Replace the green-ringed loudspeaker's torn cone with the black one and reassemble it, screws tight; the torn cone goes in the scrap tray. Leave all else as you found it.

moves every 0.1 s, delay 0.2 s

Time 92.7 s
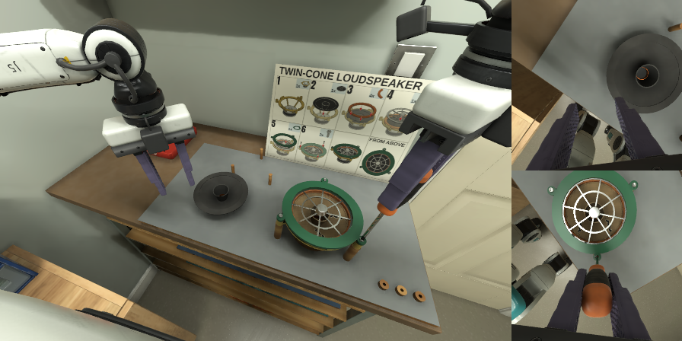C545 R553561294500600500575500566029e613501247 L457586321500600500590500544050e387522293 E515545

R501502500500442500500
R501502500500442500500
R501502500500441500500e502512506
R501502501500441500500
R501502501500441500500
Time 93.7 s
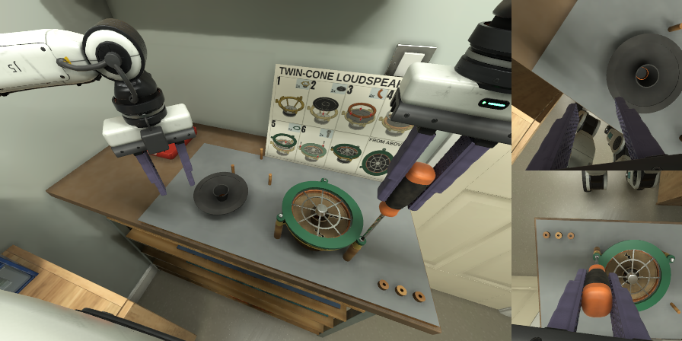C545 R554561293500600499403500523029e615513254 L457586321500600500590500544050e387522293 E515545

R501496501500491500500
R500495500501522500500e499491496
R499496499501546500500e499486493
R499498499500555500500e498486493
R500499500500557500500
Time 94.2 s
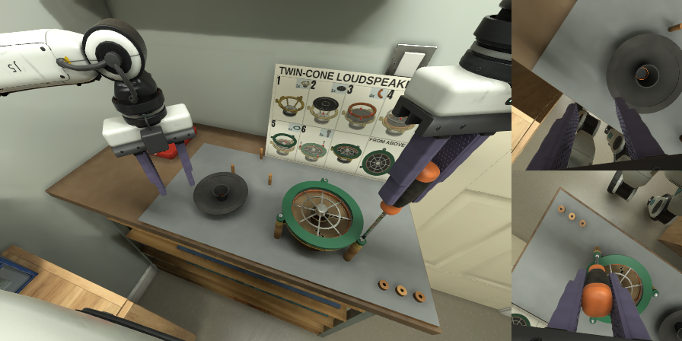C545 R554560293500600500400500507029e614510252 L457586321500600500590500544050e387522293 E515545

R500500500500558500500
R499500500500557501500e498489494
R499500500500557501500
R499500501500558500500
R500500501500557500500e495486494
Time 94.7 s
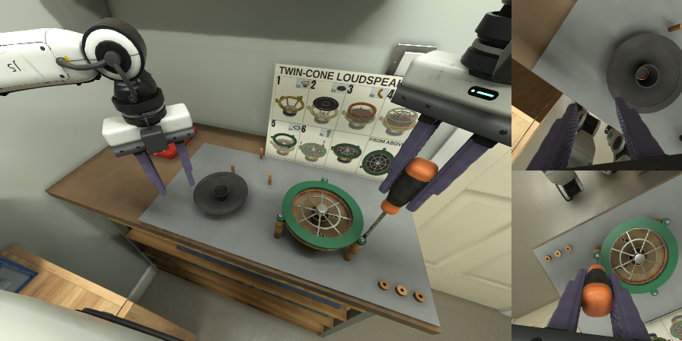C545 R554560293500600500460500591029e613503249 L457586321500600500590500544050e387522293 E515545

R500500501500557500500
R500500500500558500500
R500500500500558500500
R500500501501557500500
R500500500500557500500
